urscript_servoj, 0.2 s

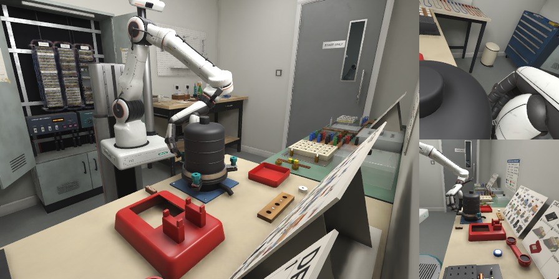R joints -24 14 110 -60 104 134, 491 40 91, 20 -16 -97, -61 -79 1, 19, tips 21 47 177, 34 87 178, 9 88 178, -14 57 94, -30 56 84. Torso joints 465. Base. Camera 1123 -361 361, -74 61 -29, 63 77 1
servoj([-0.4207, 0.2499, 1.9225, -1.0541, 1.8067, 2.3452])
rq_move(219)
set_thumb([0.021, 0.047, 0.177])
set_index([0.034, 0.087, 0.178])
set_middle([0.009, 0.088, 0.178])
set_ring([-0.014, 0.057, 0.094])
set_little([-0.030, 0.056, 0.084])
set_torso([0.465])
set_base([0.000, 0.000, 0.0000])

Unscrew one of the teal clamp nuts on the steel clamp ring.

servoj([-0.4254, 0.2370, 1.9415, -1.0582, 1.7801, 2.3327])
rq_move(248)
set_thumb([0.021, 0.050, 0.177])
set_index([0.033, 0.085, 0.178])
set_middle([0.009, 0.085, 0.177])
set_ring([-0.014, 0.057, 0.093])
set_little([-0.030, 0.056, 0.085])
set_base([0.000, 0.000, 0.0001])
